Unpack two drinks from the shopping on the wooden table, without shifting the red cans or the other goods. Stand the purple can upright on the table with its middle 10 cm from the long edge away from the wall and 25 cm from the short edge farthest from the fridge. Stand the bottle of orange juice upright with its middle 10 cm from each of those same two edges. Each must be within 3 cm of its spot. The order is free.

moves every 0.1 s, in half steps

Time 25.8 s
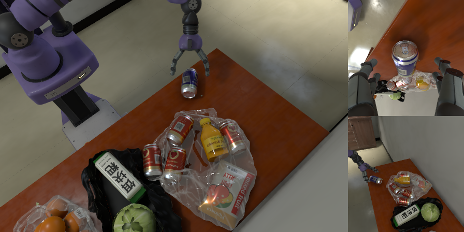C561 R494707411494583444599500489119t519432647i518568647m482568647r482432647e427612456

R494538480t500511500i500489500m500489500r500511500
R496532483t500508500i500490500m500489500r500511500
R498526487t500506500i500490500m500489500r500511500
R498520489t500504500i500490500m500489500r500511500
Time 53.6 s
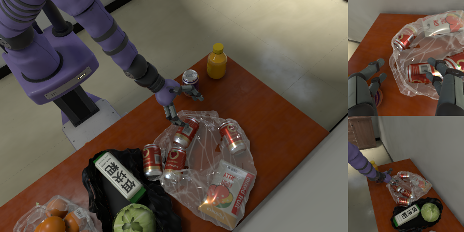C561 R493694358564574477451516415094t519445646i518555647m482555647r482445647e416574382

R467490469498494501500t500486500i500514500m500514500r500486500
R451486456499484506500t500484500i500517500m500517500r500483500
R441486448497474509500t500490501m500513500
R438484443495468511500t500495501
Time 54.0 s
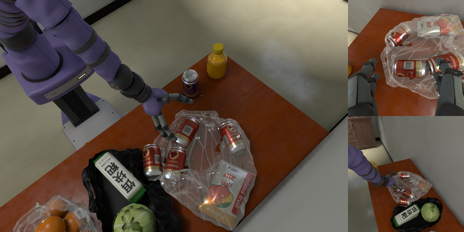C561 R482691348563576484463511408126t519428647i518573647m482573647r482427647e406571370

R438488443496466512500t500497500
R437494441494468513500
R436498439494468513500
R437504441496466512500
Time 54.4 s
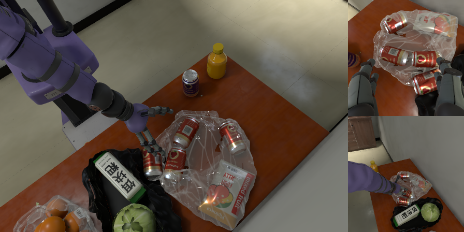C561 R467691335557582496486504401126t519426647i518574647m482574647r482426647e386572350

R436506437495468511500
R439510440495470511500e380568409
R443510447497472509500e394572427
R452510453497482507500e421554454
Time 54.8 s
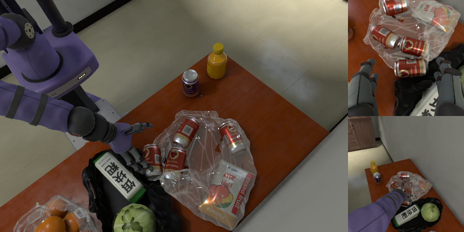C561 R455693324551586504507501400126t519426647i518574647m482574647r482426647e361585331

R463510467499490503500e449536474
R480512484e477520487
R491514494e496510493
Re503504498
